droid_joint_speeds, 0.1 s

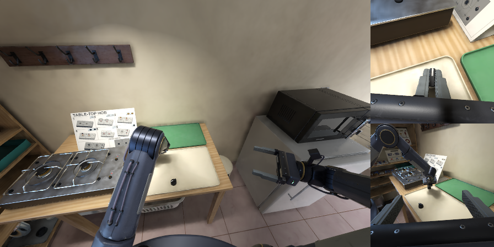R joints 59 7 13 113 58 93 44, 364 -278 314, 41 90 -12, 91 -41 3, 110. L joints -28 63 -35 84 137 -46 117, 574 277 44, 16 64 -75, 97 -25 -1, 10. Torso joints 500. Base. Camera 60 0 727, 79 1 -61, 2 -100 0

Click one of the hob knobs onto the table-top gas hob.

[0.00, 0.00, 0.00, 0.00, 0.00, 0.00, 0.00, 0.00, -0.12, -0.53, -0.12, 0.39, -0.26, 0.23, -0.38, 1.00, 0.001, 0.000, 0.000, 0.00]
